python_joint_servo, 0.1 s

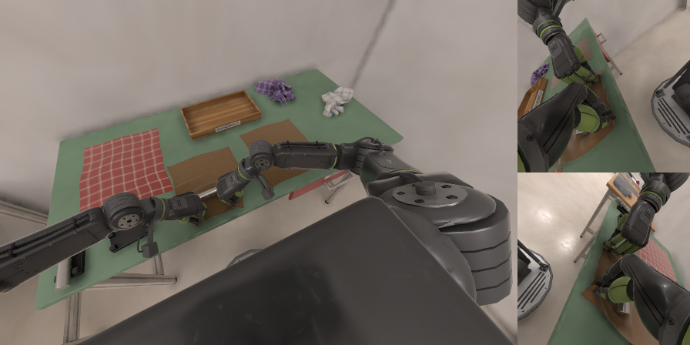R joints 41 43 -68 118 66 -57 -22, 334 -46 866, 1 3 -100, 9 100 3, 0, tips 15 38 126, 22 52 126, 4 49 126, -13 47 122, -28 49 109. L joints 63 51 -95 121 72 -40 -17, 323 74 866, 0 -3 -100, -10 100 -3, 0, tips 15 -36 125, 21 -49 125, 4 -48 126, -13 -47 122, -27 -49 109. Torso joints 474. Base. Head -25 58. Camera 84 -29 1428, 48 -22 -85, -42 -91 0
right.servo_j([0.718, 0.742, -1.180, 2.058, 1.160, -0.998, -0.377])
right.gripper.move(0.000)
right.move_thumb(0.015, 0.038, 0.126)
right.move_index(0.022, 0.052, 0.126)
right.move_middle(0.004, 0.049, 0.126)
right.move_ring(-0.013, 0.047, 0.122)
right.move_little(-0.028, 0.049, 0.109)
left.servo_j([1.098, 0.887, -1.655, 2.106, 1.260, -0.693, -0.289])
left.gripper.move(0.000)
left.move_thumb(0.015, -0.036, 0.125)
left.move_index(0.021, -0.049, 0.125)
left.move_middle(0.004, -0.048, 0.126)
left.move_ring(-0.013, -0.047, 0.122)
left.move_little(-0.027, -0.049, 0.109)
torso.move(0.474)
base.move(0.000, 0.000, 0.000)
head.move(-0.438, 1.012)

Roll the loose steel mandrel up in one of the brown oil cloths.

right.servo_j([0.714, 0.744, -1.182, 2.052, 1.159, -0.995, -0.382])
right.move_thumb(0.019, 0.074, 0.110)
right.move_index(0.020, 0.034, 0.118)
right.move_middle(0.005, 0.039, 0.121)
right.move_little(-0.028, 0.050, 0.109)
left.servo_j([1.096, 0.887, -1.656, 2.103, 1.261, -0.690, -0.291])
left.move_thumb(0.019, -0.071, 0.110)
left.move_index(0.019, -0.032, 0.117)
left.move_middle(0.005, -0.038, 0.121)
left.move_ring(-0.013, -0.048, 0.122)
left.move_little(-0.027, -0.048, 0.109)
head.move(-0.435, 1.012)
